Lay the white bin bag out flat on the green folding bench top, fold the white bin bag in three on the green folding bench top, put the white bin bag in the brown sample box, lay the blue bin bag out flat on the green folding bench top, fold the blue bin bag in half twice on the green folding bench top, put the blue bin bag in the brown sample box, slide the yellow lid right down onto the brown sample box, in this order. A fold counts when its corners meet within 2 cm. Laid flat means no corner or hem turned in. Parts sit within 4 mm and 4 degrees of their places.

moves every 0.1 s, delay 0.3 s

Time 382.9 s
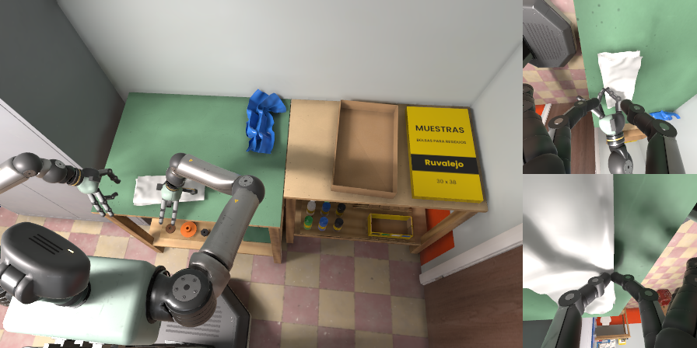C565 R387833381459591494505496400000t500493646i523603629m500508647r477600632e479744350 L348795380544589511511483598030t500525645i523397629m500477647r477397629e256725332

Rt500507497i500498502m500489495r500502499
Rt500511495i500494505m500484492r500498501
Rt500512494m500482491r500494504
Ri500494505r500494505
Ri500494505r500494505
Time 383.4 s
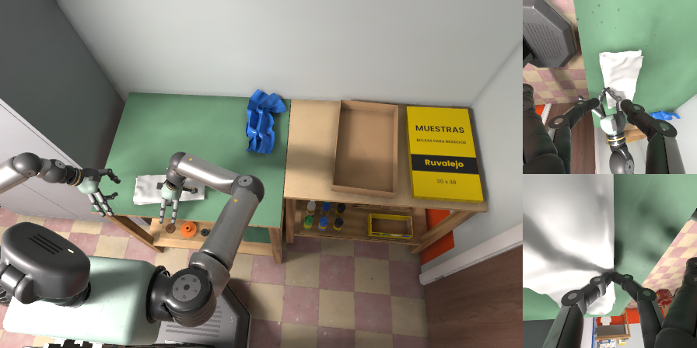C565 R387833382459591494505496400000t500495646i523602630m500508648r477600631e478744350 L348795380544589511511483598030t500525645i523397629m500477647r477397629e256725332

Ri500494505r500493504
Ri500493505r500493504
Ri500494504r500493504
Rr500493504
Ri500496502r500493504
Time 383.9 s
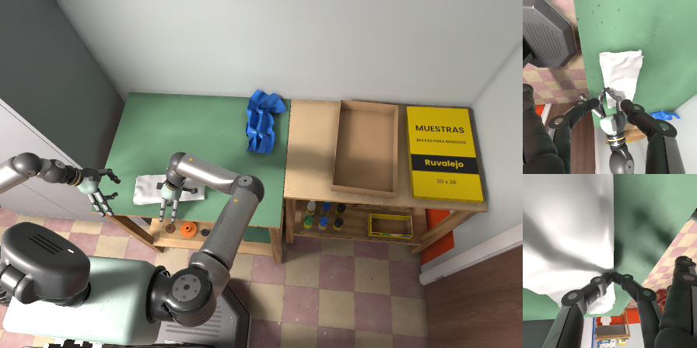C565 R387833382459591494505496400000t500496646i523593637m500508648r477590639e478744350 L348795380544589511511483598030t500525645i523397629m500477647r477397629e256725332

Ri500496502r500493504
Ri500496502r500494503
Ri500496502
Ri500496502
Rt500509495i500498501m500484492r500501499
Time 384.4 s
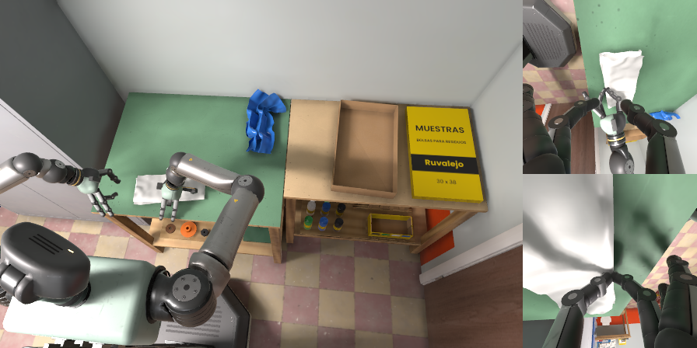C565 R387833382459591494505496400000t500496646i523586642m500508648r477581643e478744350 L348795380544589511511483598030t500525645i523397629m500477647r477397629e256725332

R501497499t500499498i500506496m500495496r500510495
R501494499t500485499i500514492m500510498r500514492
R500490499t500480500i500513491m500517499r500518489
R500488499t500483500i500513491r500515489
R501489499500501499500t500487500i500508493r500511491
R501491499t500493500i500509492r500507494
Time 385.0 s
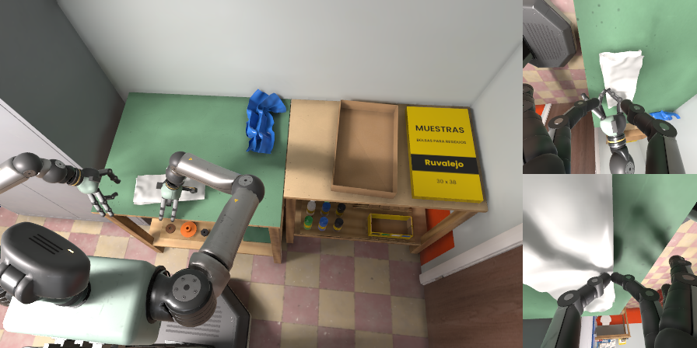C565 R387832382459591495505496400000t500492645i523588640m500508646r477586641e479743350 L348795380544589511511483598030t500525645i523397629m500477647r477397629e256725332

R501494499500501500500m500502500r500504497
R501497499i500504496
R501499499500501500500i500503497
R500499499500502500500
Ri500502498
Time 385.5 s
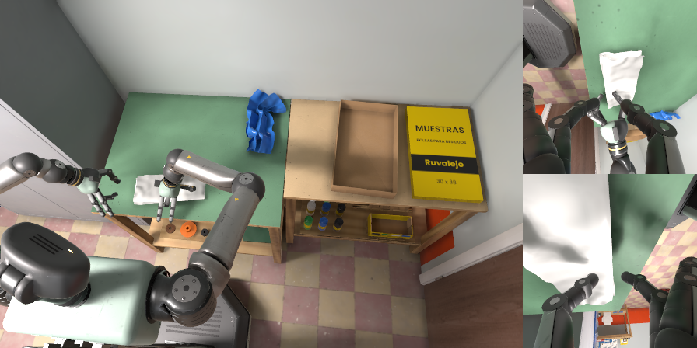C565 R387827382460591495504496400033t500474645i523600632m500525647r477603629e479741351 L348795380544589511511483598030t500525645i523397629m500477647r477397629e256725332

R500500499500501500500
R501502499500502500500
R501505499
R501509499i500503498
R500512499
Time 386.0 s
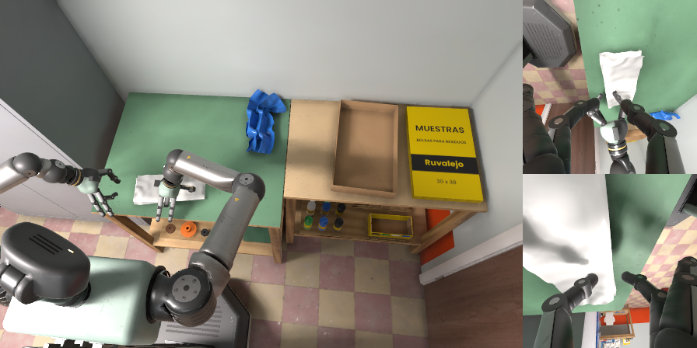C565 R387828382460591496501496400034t500473645i523598633m500525647r477603629e479741351 L348795380544589511511483598030t500525645i523397629m500477647r477397629e256725332

R501512499i500504496
R501509499t500503500i500503497m500497500
R501505500t500506500m500495500
Rm500495500
R501502500t500505500m500495500
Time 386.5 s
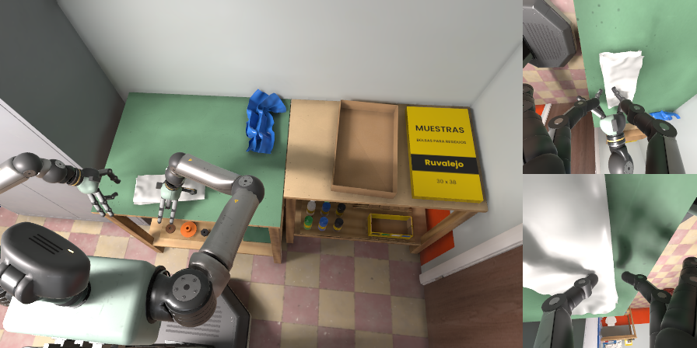C565 R387833382460591496500496400034t500473645i523600631m500525647r477603629e479744350 L348795380544589511511483598030t500525645i523397629m500477647r477397629e256725332

R501502501t500506500m500495500
R501502501t500505500m500495500
R501501500t500505500m500495500
R501501500t500505500m500495500
R501501500t500505500m500494500
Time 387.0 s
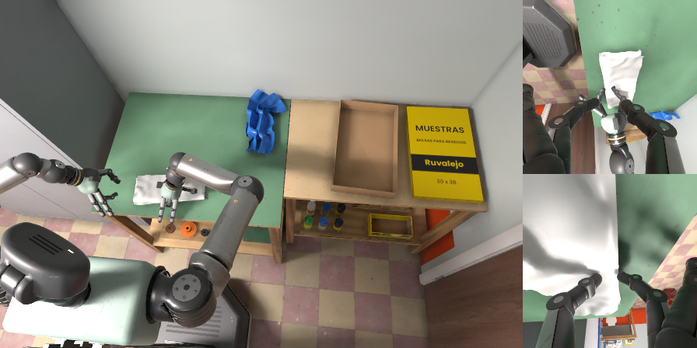C565 R387834383459591497500497400020t500480645i523602629m500518647r477603629e478745350 L348795380544589511511483598030t500525645i523397629m500477647r477397629e256725332

R501501500t500505500m500494500
R501501501t500505500m500494500
R501502501t500505500m500494500
R501501501t500505500m500493499 L501499499
R501501501t500505500m500492499
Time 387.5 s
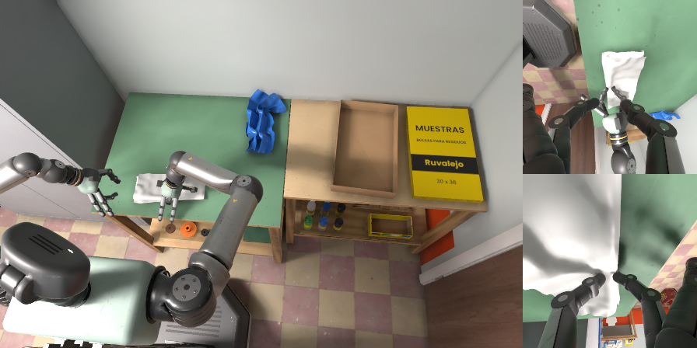C565 R387834385459591497500497400008t500485645i523602629m500511647r477603629e477744351 L348795380544589511511483598030t500525645i523397629m500477647r477397629e256725332

Rt500506500m500491499
R501502500t500506500
R501502500t500506499m500496498
Rt500505498i500500501m500489496r500499501
Rt500508496i500496504m500484493r500496503
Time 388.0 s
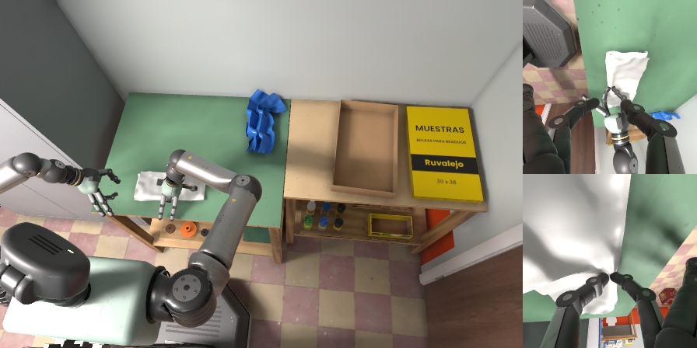C565 R387834386459591496500496400000t500490646i523602629m500507649r477603629e477744351 L348795380544589511511483598030t500525645i523397629m500477647r477397629e256725332

Rt500510495i500494505m500479490r500494505
R501502500i500492506r500494505
Ri500493505r500494505
Ri500493505r500494505
Ri500493504r500493505
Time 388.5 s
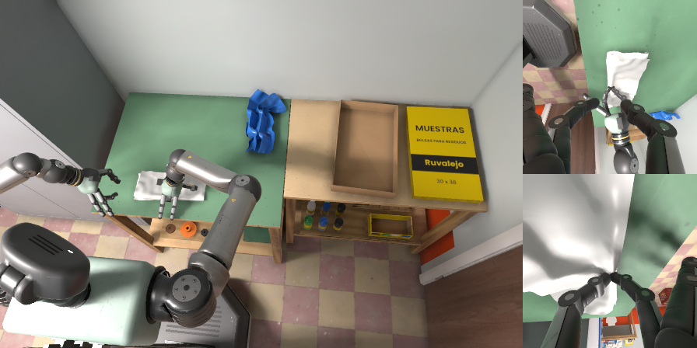C565 R387834386459591496500496400000t500493645i523598633m500506648r477598633e476744351 L348795380544589511511483598030t500525645i523397629m500477647r477397629e256725332

Ri500493504r500493505
Ri500493504r500496503
Ri500493504r500496502
Ri500493504r500499501
Ri500493503
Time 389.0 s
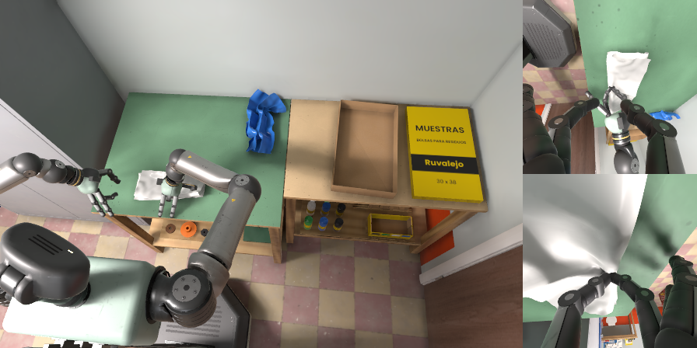C565 R387834386459591496500496400000t500493645i523587640m500505648r477589640e476744351 L348795380544589511511483598030t500525645i523397629m500477647r477397629e256725332

Rr500498501
Rr500499500
hold
Rr500498501
Rr500495502
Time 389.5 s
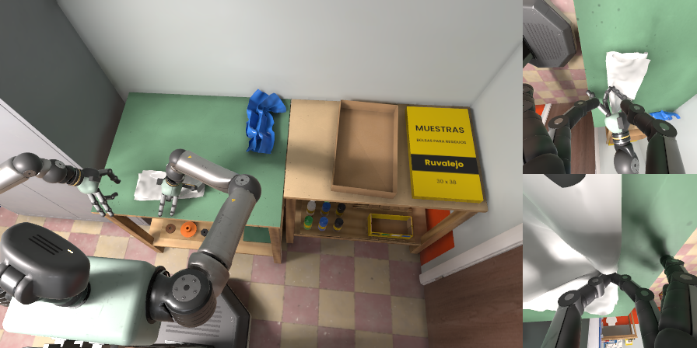C565 R387834386459591496500496400000t500493645i523579644m500505648r477586642e476744351 L348795380544589511511483598030t500525645i523397629m500477647r477397629e256725332

hold
Rr500496502
Rr500496502
hold
hold
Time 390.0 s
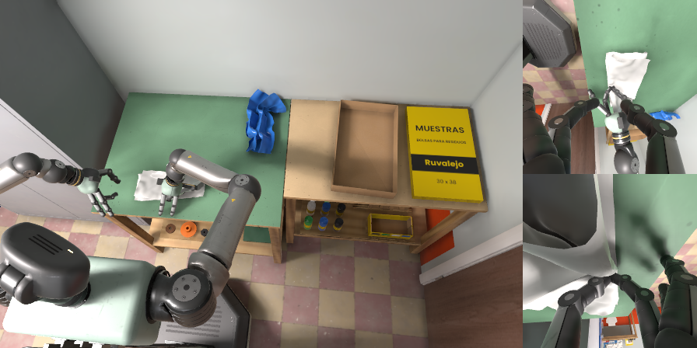C565 R387834386460591496500496400000t500493645i523579644m500505648r477581643e476744351 L348795380544589511511483598030t500525645i523397629m500477647r477397629e256725332

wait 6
Ri500500501m500483492
Rt500503498i500507497m500491495r500508496
Rt500495500i500517491m500503498r500517490
Rt500491500i500520487m500510499r500519488
R501500498t500490500i500516488m500510499r500516489
Rt500490501m500507500r500511492
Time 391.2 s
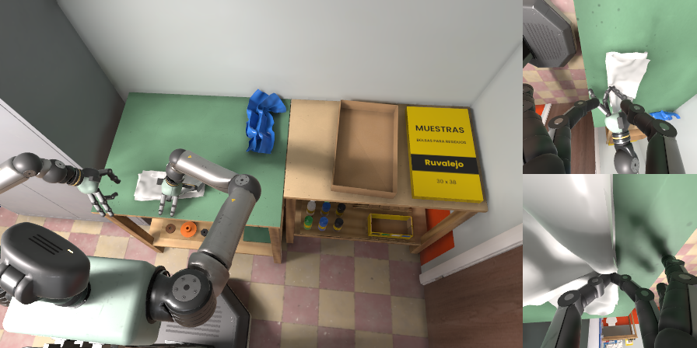C565 R387834386460591496500496400000t500492645i523583643m500505648r477582643e476744351 L348795380544589511511483598030t500525645i523397629m500477647r477397629e256725332

Rt500491501i500507494
Ri500505496
Rt500494501
R501499499r500502498
R501498499t500497502
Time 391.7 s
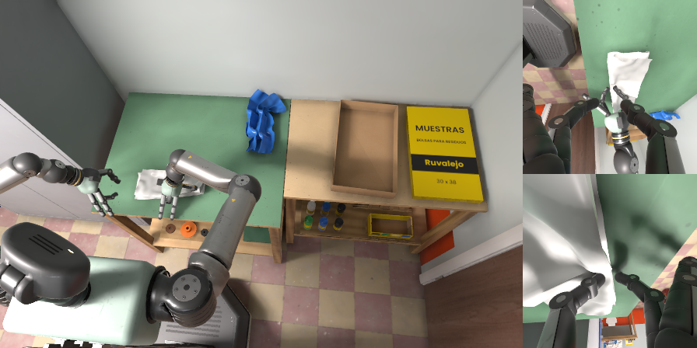C565 R387834386460591496500496400014t500483644i523600632m500515647r477601630e476744351 L348795380544589511511483598030t500525645i523397629m500477647r477397629e256725332

R501497499
R501494499t500495501m500505500
R501490499t500495500m500508500
R501487499t500497499
R501484499
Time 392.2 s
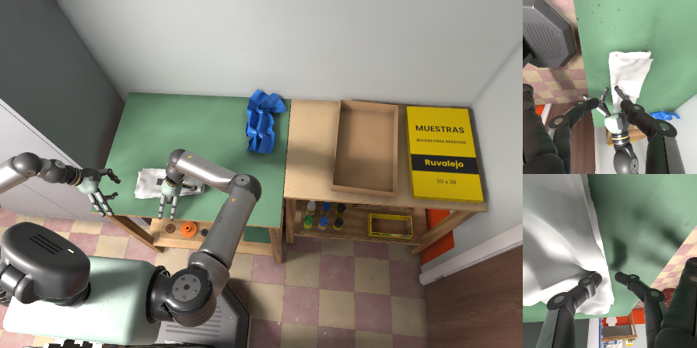C565 R387833386460591496500496400018t500479646i523602629m500515647r477601631e476744351 L348795380544589511511483598030t500525645i523397629m500477647r477397629e256725332

R502480498500500501500
R507478498501500501500t500497500m500504500
R512476496501501502500
R519474495501501503500
R523473494502501503500e528485489
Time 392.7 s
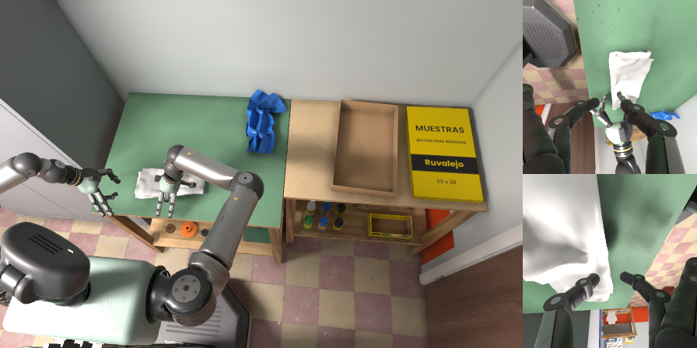C565 R387826386459591497500496400029t500476645i523602629m500523647r477601631e478741351 L348795380544589511511483598030t500525645i523397629m500477647r477397629e256725332

R523475494502501503500
R519478495501501503500
R514485496
R508491498500500501500
R504495499
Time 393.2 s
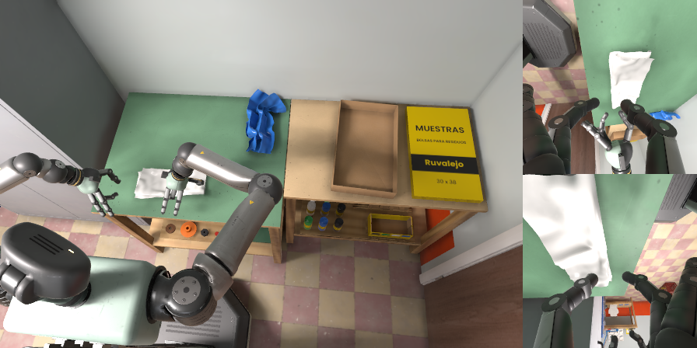C565 R398811384455589501498500400035t500473645i523602629m500526647r477601631e492734346 L349795380544589511511483598030t500525645i523397629m500477647r477397629e256725332

hold
hold
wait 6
R502502501500501501500 L505502502498500500500
R503504503498501501500 L510507505496500500500
R506508507496501500500 L517514511494500500500e519504526
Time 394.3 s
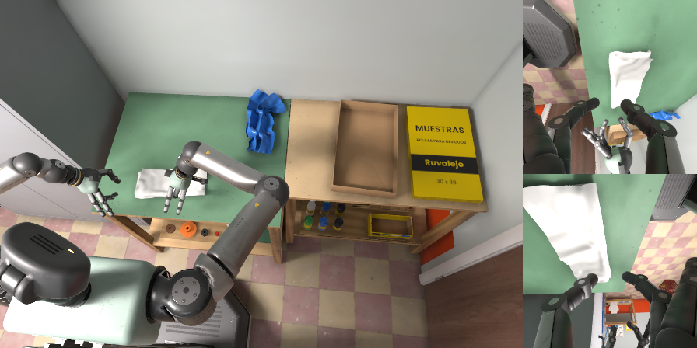C565 R401808384453588501498500400035t500473645i523602629m500526647r477601631e497732343 L348795380544589511511483598030t500525645i523397629m500477647r477397629e256725332

R509511511495502500500 L523519516491500499500
R511514514494503501500 L528522520488500499500
R511515515493503501500 L531525521487500499500
R511515515493503501500 L532527521487500499500
R511515514494503500500 L531526520488500499500
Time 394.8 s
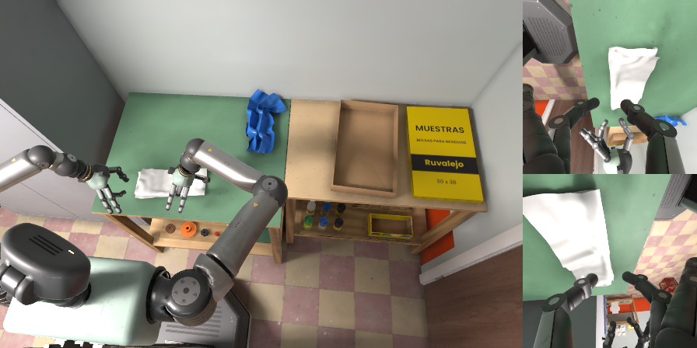C565 R403811387453588497495494400035t500473645i523602629m500526647r477601631e495733344 L355801385545589502511492599030t500525645i523397629m500477647r477397629e264727342

R510516512495503500500 L528525518490500499500
R507517509496502500500 L524523513492500499500
R504517505497501500500 L518520507495499499500
R502517502 L513517503
R501517500 L509516501
